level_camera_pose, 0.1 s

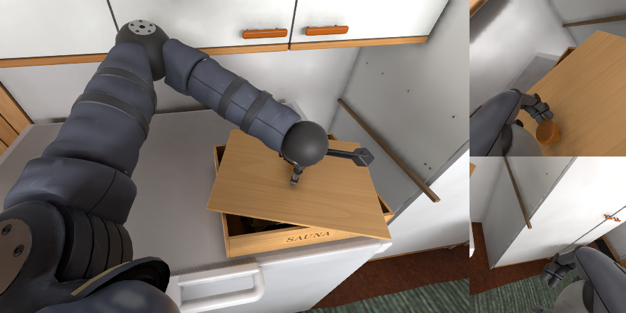R 467 311 48, 0 100 0, 60 0 80, 32, tips 15 23 124, 24 70 125, 6 71 125, -10 40 66, -21 39 60. L 153 413 373, 1 100 9, -25 9 -96, 59, tips 17 -7 124, 24 -81 125, 7 -81 125, -10 -40 66, -21 -39 60. Base. Head 37 45. Camera 544, 0 71 71, 100 0 0
R617578262500600500560500580032t500500500i500500500m500500500r500500500l500500500 L538603343501600509475509404059t500500500i500500500m500500500r500500500l500500500 B500500500 E500500

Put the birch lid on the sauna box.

R617578262500600500560500580033 L538603343503600508462509408057t498497500
